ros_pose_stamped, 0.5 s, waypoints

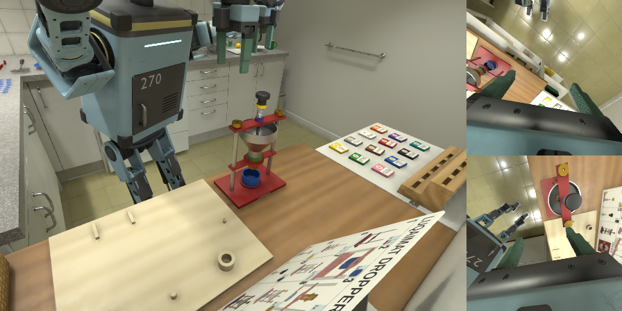R 443 -112 354, 1 1 -100, 91 -42 0, 83. L 389 190 349, 0 0 -100, 0 100 0, 110. Base. Camera 730 -638 488, -37 74 -56, 87 49 6
right_pose: {position: {x: 0.4432, y: -0.1118, z: 0.3536}, orientation: {x: -0.841, y: -0.540, z: -0.005, w: 0.000}}
right_gripper: {position: 0.0833}
left_pose: {position: {x: 0.3893, y: 0.1899, z: 0.3493}, orientation: {x: -0.001, y: 1.000, z: -0.001, w: 0.000}}
left_gripper: {position: 0.1100}
base: {forward: 0.0000, left: 0.0000, turn_left: 0.000}

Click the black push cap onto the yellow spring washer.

right_pose: {position: {x: 0.3916, y: -0.1163, z: 0.3608}, orientation: {x: -0.842, y: -0.540, z: -0.002, w: 0.003}}
right_gripper: {position: 0.0883}
left_pose: {position: {x: 0.3895, y: 0.1898, z: 0.3496}, orientation: {x: -0.001, y: 1.000, z: 0.000, w: 0.000}}
base: {forward: 0.0000, left: 0.0001, turn_left: 0.000}
